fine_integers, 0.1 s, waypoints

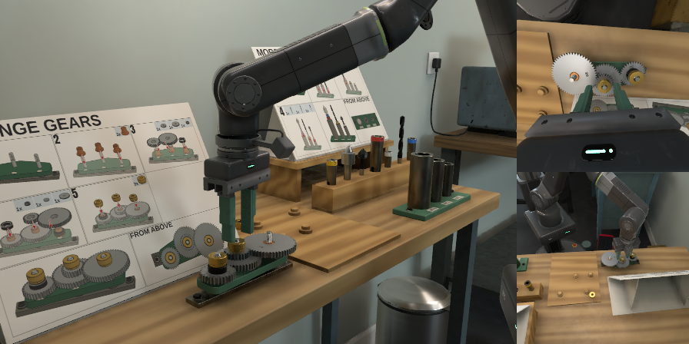R 613 153 78, 0 0 -100, 34 94 0, 38. Camera 374 917 365, 25 -94 -23, -97 -26 0
61340,15335,7840,5453,30906,13,3842

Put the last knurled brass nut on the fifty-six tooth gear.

60539,6829,7840,-779,31386,30,3843
